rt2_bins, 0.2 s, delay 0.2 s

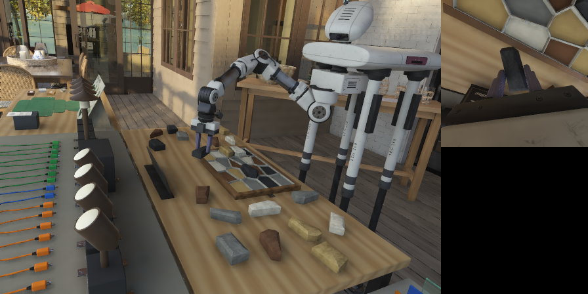R 797 -49 104, 4 0 -100, -62 79 -2, 39. Base. Camera 1273 1069 564, -42 -84 -35, -90 42 8

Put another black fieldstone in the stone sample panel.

0 119 124 127 126 128 159 189 128 128 128
